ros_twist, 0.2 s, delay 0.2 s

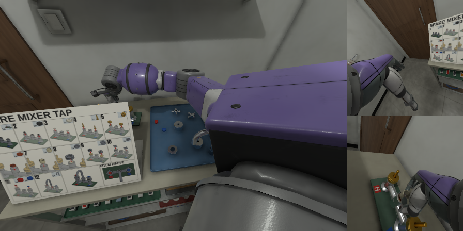R 640 -331 96, 0 0 -100, 96 -27 0, 11, tips 18 29 106, 18 64 108, 6 45 65, -11 42 57. L 401 291 319, 0 0 -100, -100 0 0, 96, tips 15 12 123, 21 -106 124, 4 -106 125, -13 -107 122. Base. Head -60 43. Camera 124 -72 483, 37 -64 -68, -86 -51 0

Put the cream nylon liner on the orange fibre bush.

right_twist: {linear: {x: 0.000, y: 0.000, z: -0.033}, angular: {x: 0.00, y: 0.00, z: 0.00}}
right_gripper: {position: 0.007}
right_thumb: {thumb_x: 0.000, thumb_y: 0.000, thumb_z: 0.000}
right_index: {index_x: 0.000, index_y: 0.000, index_z: 0.000}
right_middle: {middle_x: 0.000, middle_y: 0.000, middle_z: 0.000}
right_ring: {ring_x: 0.000, ring_y: 0.000, ring_z: 0.000}
left_twist: {linear: {x: 0.000, y: 0.000, z: 0.000}, angular: {x: 0.00, y: 0.00, z: 0.00}}
left_gripper: {position: 0.096}
left_thumb: {thumb_x: 0.000, thumb_y: 0.000, thumb_z: 0.000}
left_index: {index_x: 0.000, index_y: 0.000, index_z: 0.000}
left_middle: {middle_x: 0.000, middle_y: 0.000, middle_z: 0.000}
left_ring: {ring_x: 0.000, ring_y: 0.000, ring_z: 0.000}
cmd_vel: {linear: {x: 0.000, y: 0.000}, angular: {z: 0.00}}
head: {pan: 0.00, tilt: 0.00}
